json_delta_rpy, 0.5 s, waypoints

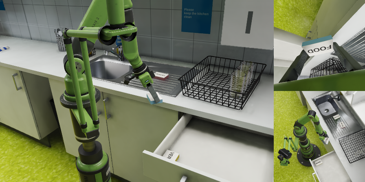R 323 -71 871, 38 -15 -91, 28 96 -4, 82. Camera -183 -927 1408, 39 80 -45, 89 -46 -6

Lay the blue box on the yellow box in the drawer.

{"arm": {"position": {"x": -65.8, "y": -180.3, "z": -25.3}, "rotation": {"roll": 1.2, "pitch": -0.3, "yaw": -33.4}, "grip": 0.72}}
